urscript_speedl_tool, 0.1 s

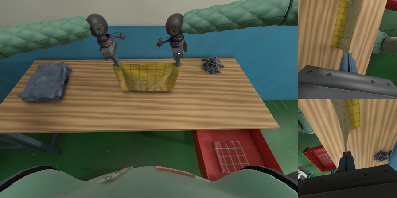R 163 461 565, 23 97 0, -1 0 100, 2. L -173 463 564, 23 97 0, 1 0 -100, 2. Base. Head 0 54. Camera 1585, 0 82 57, 100 0 0

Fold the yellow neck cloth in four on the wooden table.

speedl(in_tool([0.020, -0.102, 0.088, 0.00, 0.00, 0.00]), a=5) # right
rq_move(254) # right
speedl(in_tool([-0.026, 0.112, 0.092, 0.00, 0.00, 0.00]), a=5) # left
rq_move(254) # left
set_base([0.000, 0.000, 0.00])
set_head([0.00, 0.00])
